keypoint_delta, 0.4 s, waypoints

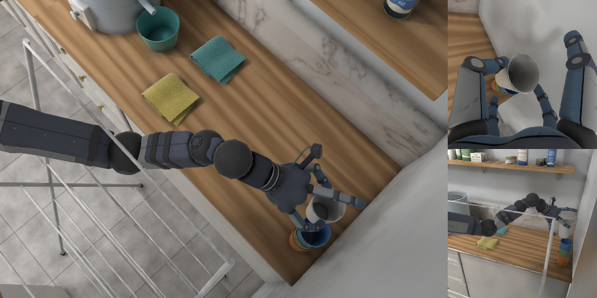R 227 852 174, 78 59 -20, -25 0 -97, 64, tips 0 -40 146, 90 0 145, 0 40 146, -90 0 145. Base. Camera 1150, 2 94 33, 100 -2 0

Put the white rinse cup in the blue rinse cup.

R498502469496503471492503502t500509498i500500500m500487497r500500500 B500500500
